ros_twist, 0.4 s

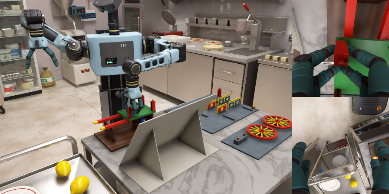R 263 -395 364, 0 0 -100, 0 100 0, 112, tips 19 -66 131, 19 66 131, -19 66 131, -19 -66 131. L 477 1 142, 1 0 -100, -93 -38 -1, 12, tips 18 15 130, 19 -13 131, -19 -5 129, -19 5 129. Base. Camera 1523 -227 645, -90 25 -37, 28 96 -2

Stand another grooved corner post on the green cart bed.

right_twist: {linear: {x: 0.000, y: 0.000, z: 0.000}, angular: {x: 0.00, y: 0.00, z: 0.00}}
right_gripper: {position: 0.112}
right_thumb: {thumb_x: 0.000, thumb_y: 0.000, thumb_z: 0.000}
right_index: {index_x: 0.000, index_y: 0.000, index_z: 0.000}
right_middle: {middle_x: 0.000, middle_y: 0.000, middle_z: 0.000}
right_ring: {ring_x: 0.000, ring_y: 0.000, ring_z: 0.000}
left_twist: {linear: {x: 0.000, y: 0.000, z: -0.001}, angular: {x: 0.00, y: 0.00, z: 0.00}}
left_gripper: {position: 0.015}
left_thumb: {thumb_x: 0.000, thumb_y: 0.042, thumb_z: 0.013}
left_index: {index_x: 0.000, index_y: -0.072, index_z: 0.035}
left_middle: {middle_x: 0.000, middle_y: -0.052, middle_z: 0.025}
left_ring: {ring_x: 0.000, ring_y: 0.052, ring_z: 0.026}
cmd_vel: {linear: {x: 0.000, y: 0.000}, angular: {z: 0.000}}
